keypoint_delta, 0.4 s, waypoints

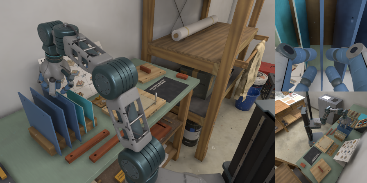R -330 429 672, -22 96 17, -97 -20 -12, 30, tips 0 -24 157, 24 0 157, 0 25 158, -24 0 158. Base. Camera 666, 1 54 84, 100 -2 0

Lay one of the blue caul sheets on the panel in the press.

R494528504486497499513502502t500507500i494500500m500492500r508500500 B500500500
